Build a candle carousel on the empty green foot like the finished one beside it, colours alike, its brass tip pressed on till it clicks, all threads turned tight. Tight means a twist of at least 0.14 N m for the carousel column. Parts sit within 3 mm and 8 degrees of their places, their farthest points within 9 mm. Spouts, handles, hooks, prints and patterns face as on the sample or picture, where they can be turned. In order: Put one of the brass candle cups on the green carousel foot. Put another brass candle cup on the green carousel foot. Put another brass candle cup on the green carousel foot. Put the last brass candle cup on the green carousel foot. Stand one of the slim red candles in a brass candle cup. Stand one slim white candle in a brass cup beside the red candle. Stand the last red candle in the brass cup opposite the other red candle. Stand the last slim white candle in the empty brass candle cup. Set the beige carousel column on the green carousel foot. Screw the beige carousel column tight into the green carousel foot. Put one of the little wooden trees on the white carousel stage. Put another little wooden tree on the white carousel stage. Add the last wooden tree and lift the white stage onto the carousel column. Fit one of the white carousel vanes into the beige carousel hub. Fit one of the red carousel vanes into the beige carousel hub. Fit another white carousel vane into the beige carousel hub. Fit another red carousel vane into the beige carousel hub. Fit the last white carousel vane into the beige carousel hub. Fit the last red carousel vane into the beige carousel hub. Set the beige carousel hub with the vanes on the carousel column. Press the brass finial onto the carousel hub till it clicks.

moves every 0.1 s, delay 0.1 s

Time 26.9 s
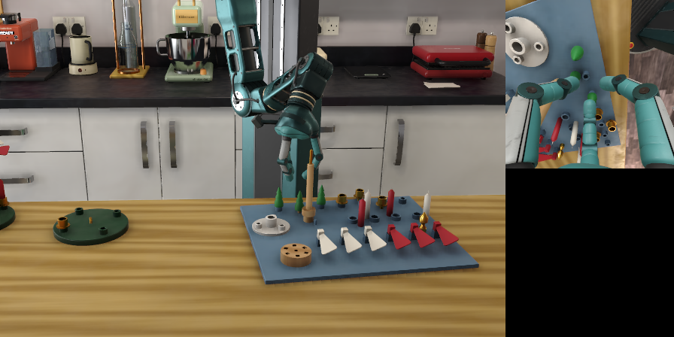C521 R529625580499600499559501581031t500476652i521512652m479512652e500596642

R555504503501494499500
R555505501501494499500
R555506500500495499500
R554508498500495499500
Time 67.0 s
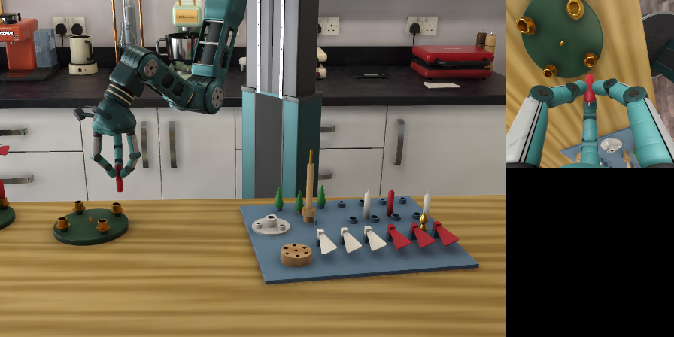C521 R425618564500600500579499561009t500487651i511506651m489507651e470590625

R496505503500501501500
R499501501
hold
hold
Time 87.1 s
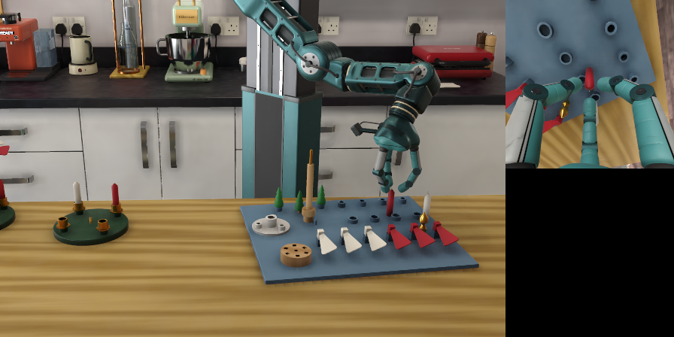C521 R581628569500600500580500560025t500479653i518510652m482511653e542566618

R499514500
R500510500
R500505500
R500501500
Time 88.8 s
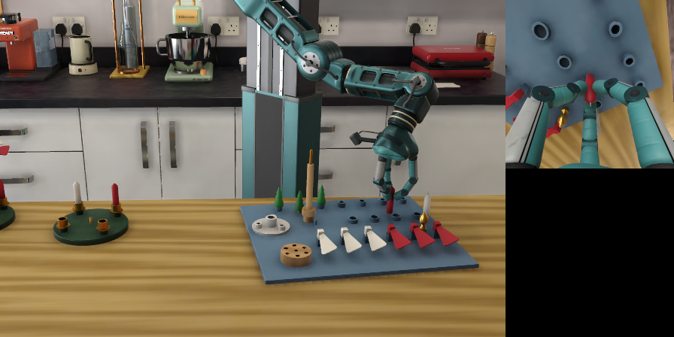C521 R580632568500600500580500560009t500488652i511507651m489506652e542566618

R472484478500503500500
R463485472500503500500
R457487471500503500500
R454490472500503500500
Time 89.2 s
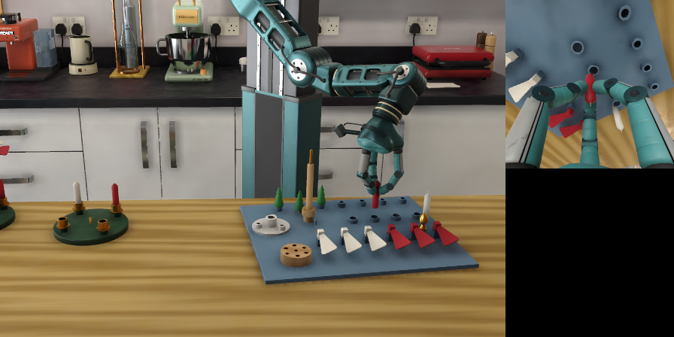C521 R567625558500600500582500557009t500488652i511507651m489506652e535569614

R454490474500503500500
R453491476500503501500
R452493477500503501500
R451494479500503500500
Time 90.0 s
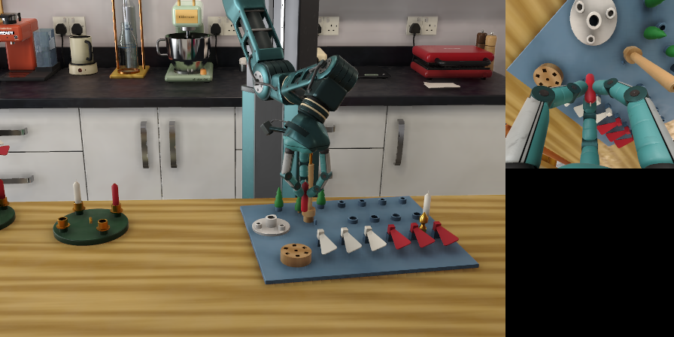C521 R525619539501600501587499549009t500488652i511507651m489506652e514576606

R448496487499504500500
R447496489499503500500
R447496491500503501500
R447496492500503501500
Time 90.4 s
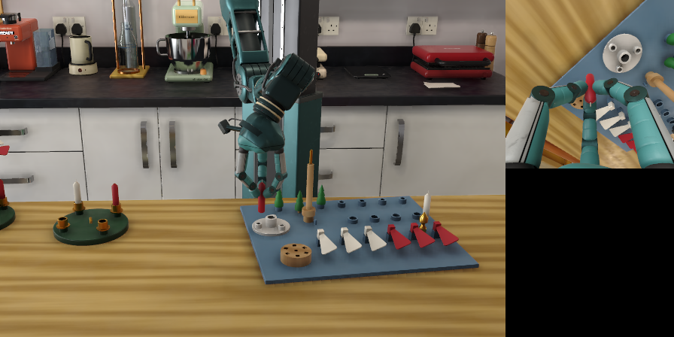C521 R503617534500600500590500545009t500488652i511507651m489506652e504577603

R447497493500503500500
R446497495500503500500
R446497497500504500500
R446497499499504501500
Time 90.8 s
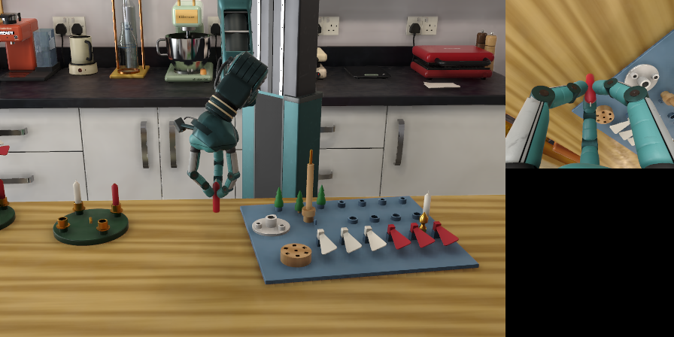C521 R482616531501600501591499541009t500488652i511507651m489506652e493577601

R445498501499503501500
R446499502500503500500
R446499503500504500500
R446499505500504501500
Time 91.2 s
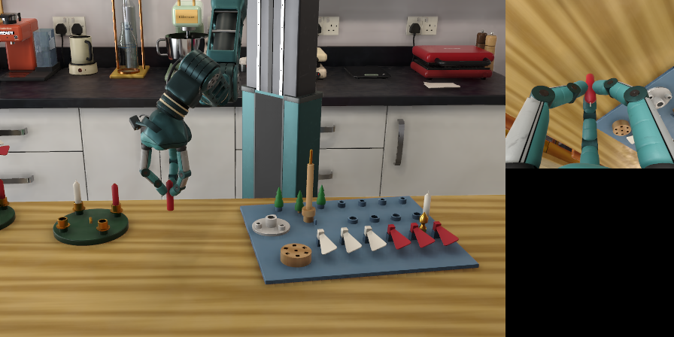C521 R456615532501600500594499535009t500488652i511507651m489506652e482576601

R447500506500503501500
R447500508500503500500
R447500510500503500500
R447501512499504501500
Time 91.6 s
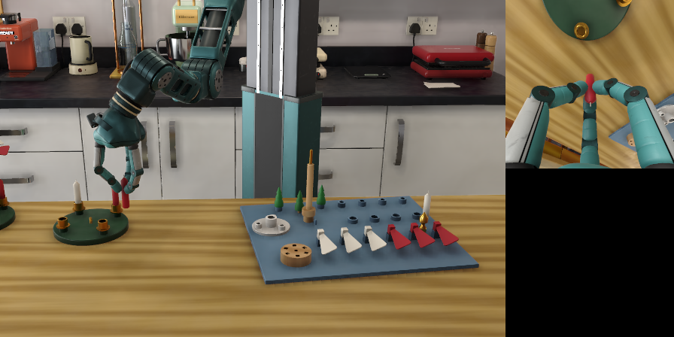C521 R433615535501600501595499531009t500488652i511507651m489506652e471574601

R448502512499504501500
R450504514500503500500
R454505514500503500500
R462506513500503501500
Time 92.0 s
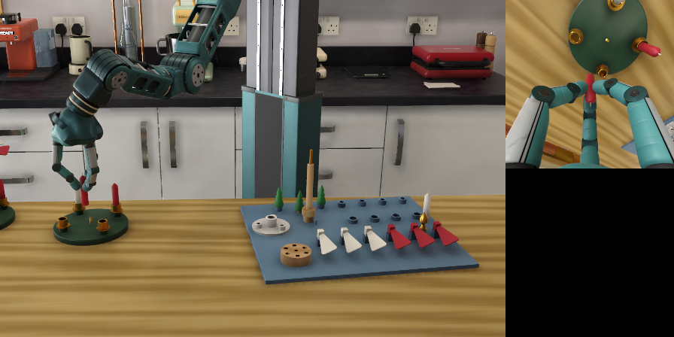C521 R411616541501600500597499526009t500488652i511507651m489506652e459571602

R470507511500502501500
R480507508
R489506505500501500500
R495504503
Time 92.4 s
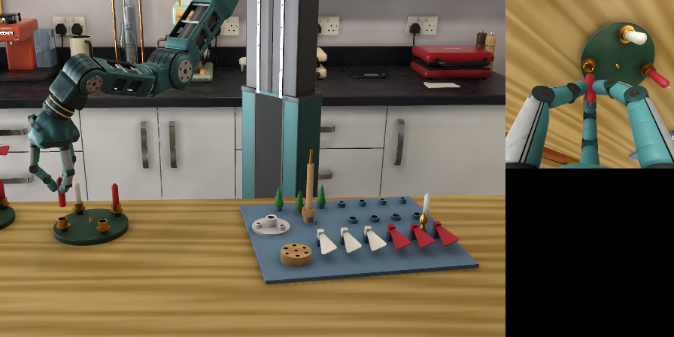C521 R399619545500600500597500523009t500488652i511507651m489506652e453569603

hold
hold
hold
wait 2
R500508499499500500500
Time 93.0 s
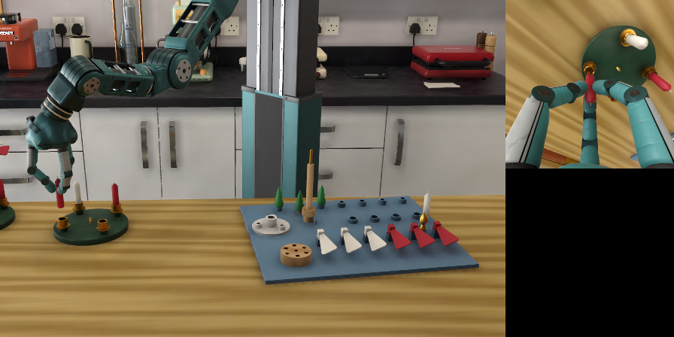C521 R398620545500600500597500523009t500488652i511507651m489506652e452569604

R500514499499500499500
R500515500
R500511500
R500510500
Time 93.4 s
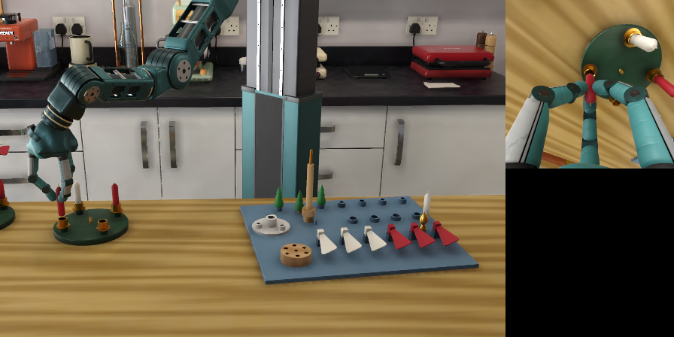C521 R398625545501600500597499523009t500488652i511507651m489506652e452569604

R500508500
R500507500
R501508500
R501510500
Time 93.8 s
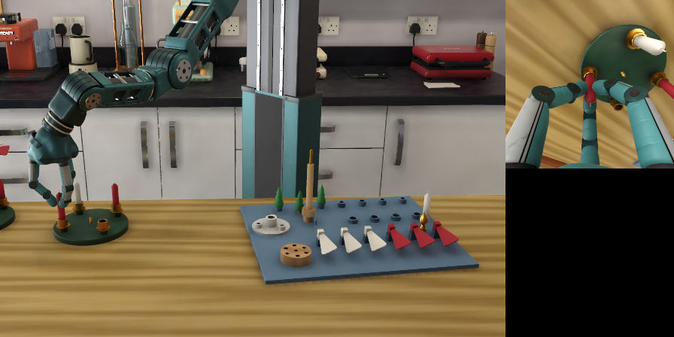C521 R398628545501600499597499523008t500488651i511507651m489506651e452569604

R501511501
R501512501
R501512501
hold
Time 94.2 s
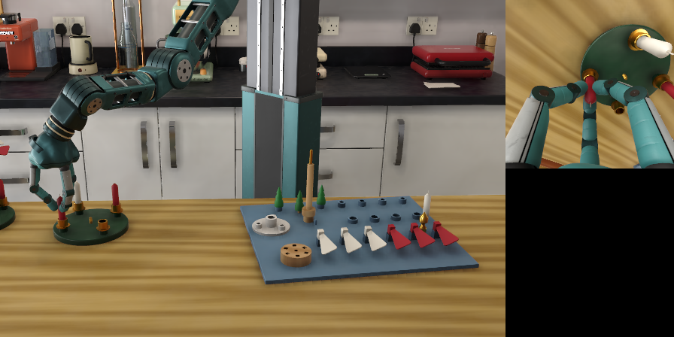C521 R398630545501600499597499523008t500488651i511507651m489506651e452569604

R501507501
R500504500
R500501500
hold
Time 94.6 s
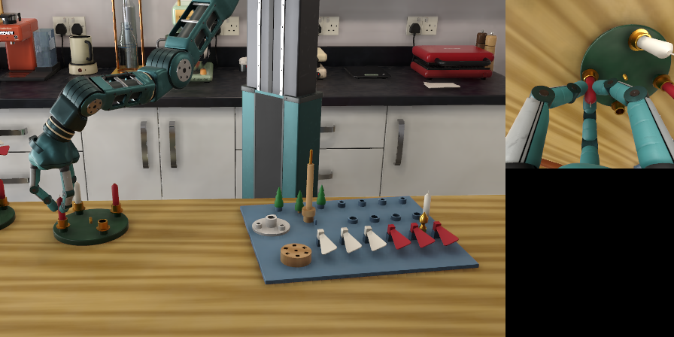C521 R398630545501600499597499523008t500488651i511507651m489506651e452569604

R500501500
hold
hold
Rt500510495i487492493m513493493
R500500500t500503499i496497498m504497498
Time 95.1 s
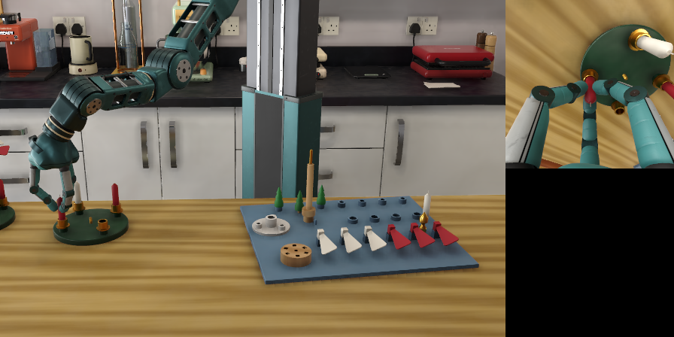C521 R398630545501600499597499523008t500488651i511507651m489506651e452569604

Rt500499500i501500500m499500500
Rt500499500
R500500500t500498499i501501499m499501499
Rt500498500i502501500m498501500
R500499500t500495500i504503500m496502500
R500496500t500494501i505503501m495503501
R500489500i503502501
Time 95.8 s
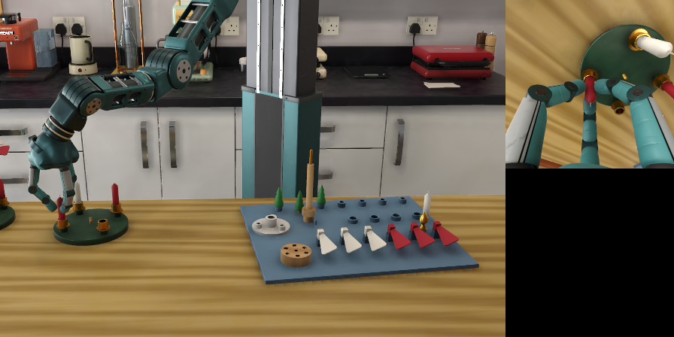C521 R398630545501600499597499523016t500484652i515508652m486508652e452569604

R502482499
R510474498500497500500
R522471496500495500500
R537476494500492500500
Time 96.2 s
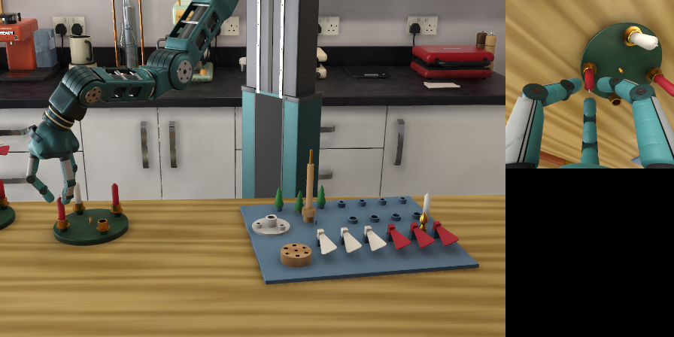C521 R400623545501600499597499524025t500479652i518510653m482510652e453570604

R549485493500490500500
R555491493501489500500
R556493494501489499500
R556495494500489499500
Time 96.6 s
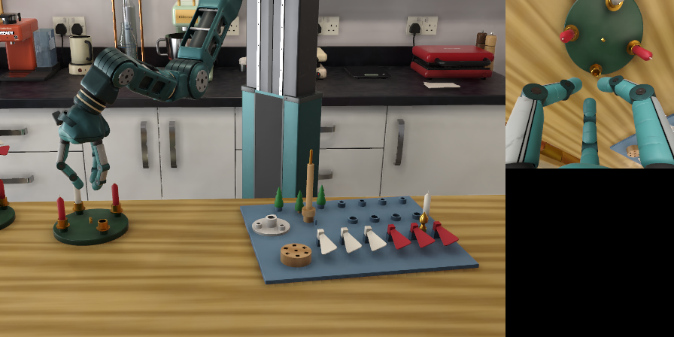C521 R419615542500600499593500537025t500479652i518510653m482510652e463576606

R555497495500489500500
R555498496500489500500
R555498497500489499500
R556498497500489499500
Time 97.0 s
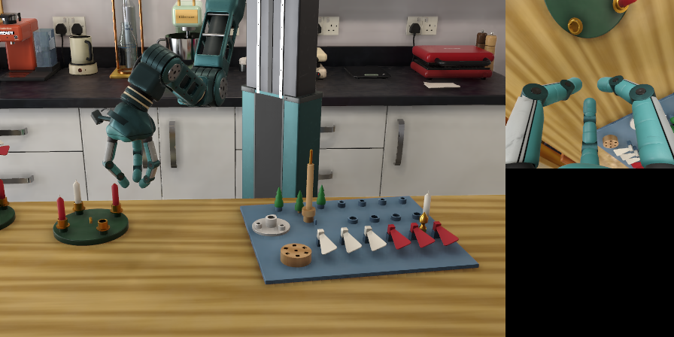C521 R440613540500600499587500550025t500479652i518510653m482510652e474581608

R556499498501489500500
R555499498500489500500
R556500499500489499500
R556500500500489499500
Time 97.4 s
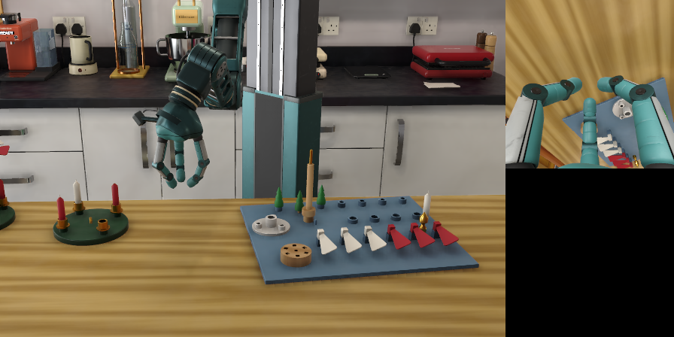C521 R467613538500600500576500565025t500479652i518510653m482510652e485583610

R556500501500490500500
R555501502500490500500
R555501502500489499500
R556501503500489499500
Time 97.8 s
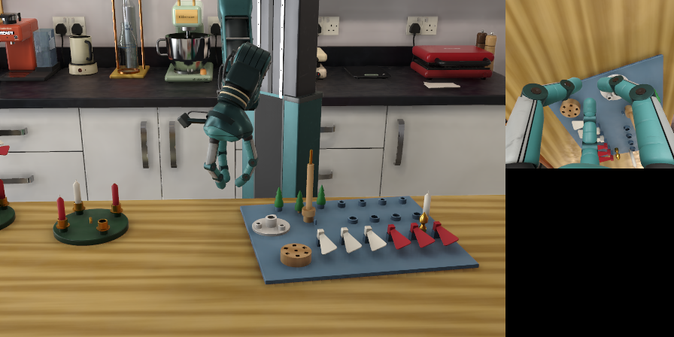C521 R492613539500600500565500576025t500479652i518510653m482510652e495584611

R556501504500489500500
R556502505500489500500
R555502506500489499500
R555502507500489499500
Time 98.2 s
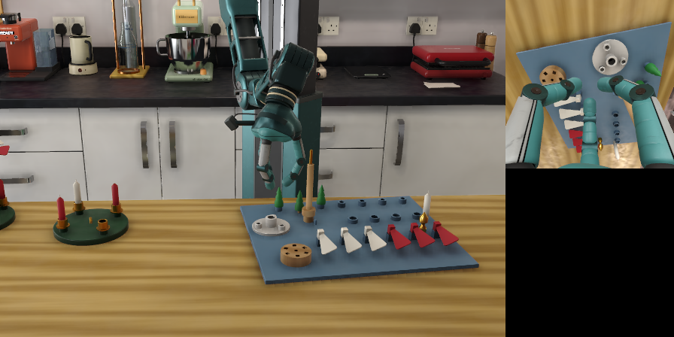C521 R516613540500600500551500586025t500479652i518510653m482510652e505583612

R555503508500489500500
R555503508500490500500
R555503510500490499500
R554503511500489499500
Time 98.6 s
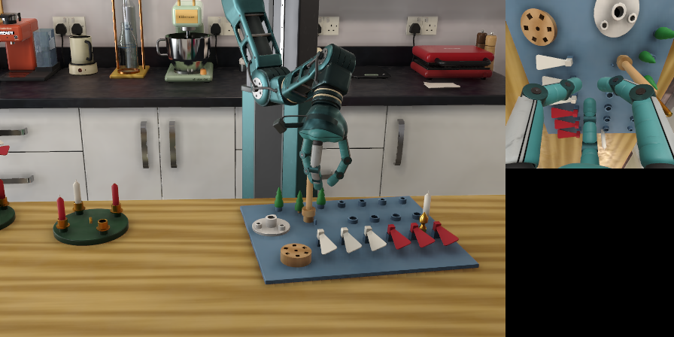C521 R540615543500600500536500593025t500479652i518510653m482510652e515581613

R554504512500489500500
R554505514500489500500
R553505515500489499500
R553506516500489499500
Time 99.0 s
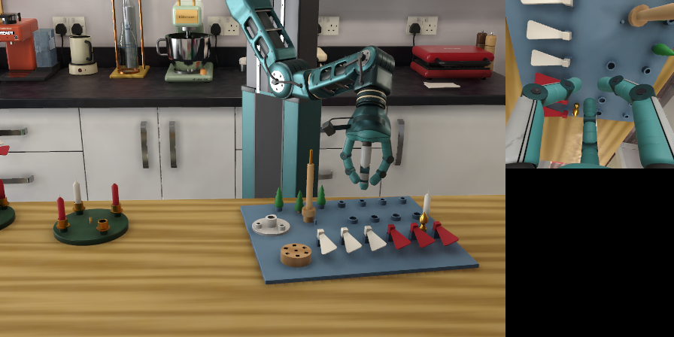C521 R563617548500600500521500598025t500479652i518510653m482510652e526576614

R552506518500490499500
R550508520500490500500
R546509520500490500500
R538509518499491499500
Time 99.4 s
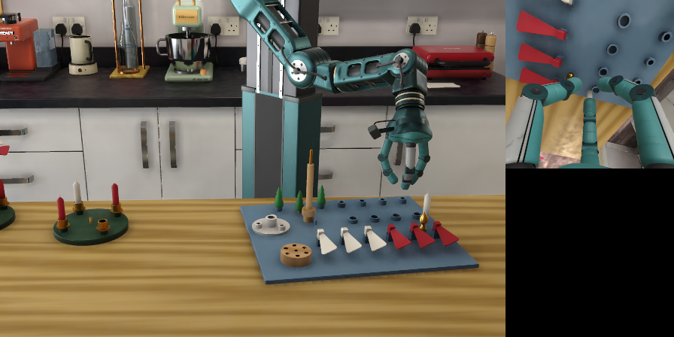C521 R586620556500600500505500600025t500479652i518510653m482510652e537569616

R529510515499493499500
R518510511500495499500
R510509506
R504506503
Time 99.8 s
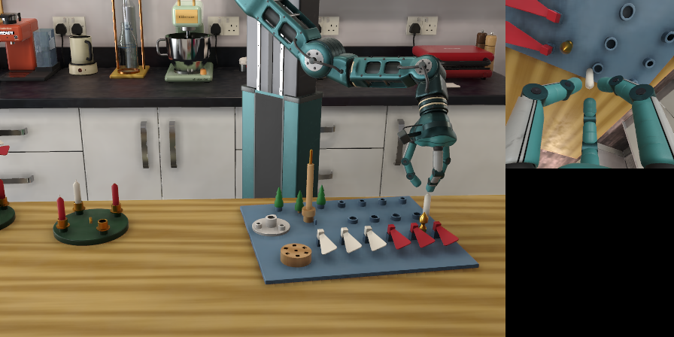C521 R599624562500600500494500600025t500479652i518510653m482510652e544564618

R501502501500499500500
hold
hold
R500504499
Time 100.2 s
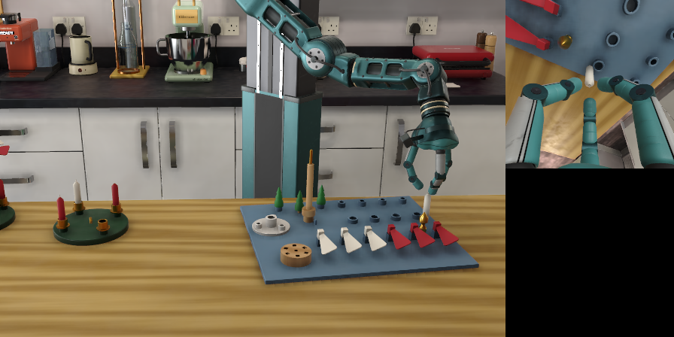C521 R600625563500600500493500600025t500479652i518510653m482510652e545563618

R500510499
R500514500
R499516500
R500514500
